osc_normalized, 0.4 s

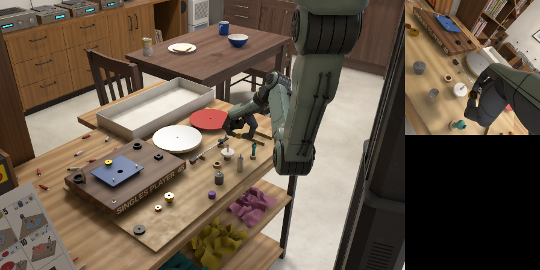R 337 -401 102, 0 -1 -100, 100 -1 0, 9, tips 22 36 128, 24 74 130, 8 53 76, -13 51 68. Base. Camera 56 831 869, 28 -81 -52, -94 -33 0

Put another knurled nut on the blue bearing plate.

[0.404, 0.446, 0.015, 0.000, 0.000, 0.000, 1.00, 0.000, 0.000, 0.000, 0.000, 0.000, 0.000, 0.000, 0.000, 0.000, 0.000, 0.000, 0.000, 0.000, 0.000, 0.000]
